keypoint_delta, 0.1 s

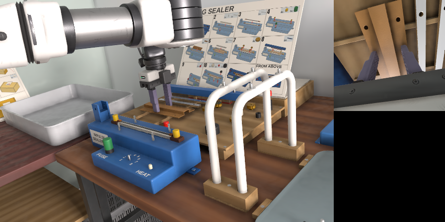R -61 306 924, 0 100 0, 71 0 71, 46. Base. Camera 328, -5 33 94, 99 15 0

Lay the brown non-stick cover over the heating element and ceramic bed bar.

R500500500524500524476500476 B500500500
